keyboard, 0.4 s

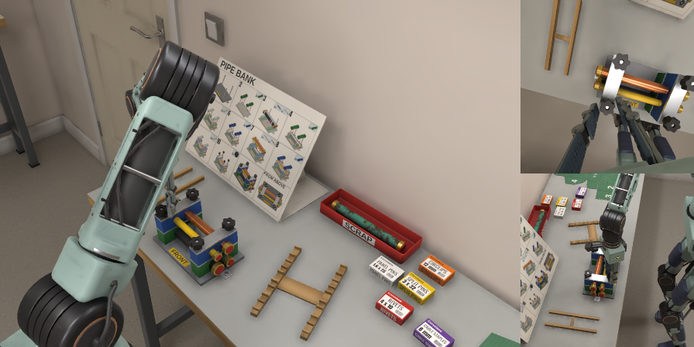R -231 852 936, 0 100 0, 96 0 -29, 38. Base. Camera 974, 0 63 78, 100 0 0

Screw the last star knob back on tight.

> e2 x17
